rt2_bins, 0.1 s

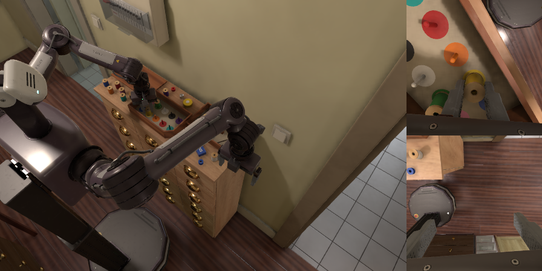R 348 -529 279, 0 0 -100, 0 -100 0, 110. L 491 54 41, 0 0 -100, -74 67 0, 27. Base. Camera -35 -699 1087, 44 35 -83, 59 -81 -2

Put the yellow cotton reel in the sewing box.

0 128 128 128 128 128 128 0 128 128 128 128 128 128 170 128 128 128
